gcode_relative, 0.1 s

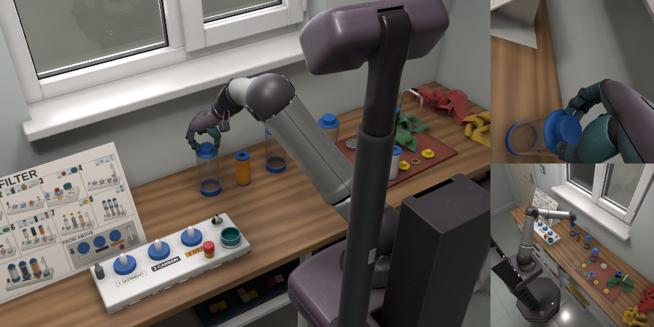R 668 114 968, 14 -10 -99, 62 79 1, 36, tips 15 20 124, 23 71 126, 6 72 126, -10 43 56, -22 42 51. Base. Camera -507 595 1868, 70 -37 -61, -49 -87 -4

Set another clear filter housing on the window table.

G91 G1 X0.0 Y0.0 Z0.0 A0.0 B0.0 C0.0 S44.4
M100 (thumb) 0.1 -2.5 0.1
M100 (index) 0.3 1.5 0.2
M100 (middle) 0.0 2.7 0.3
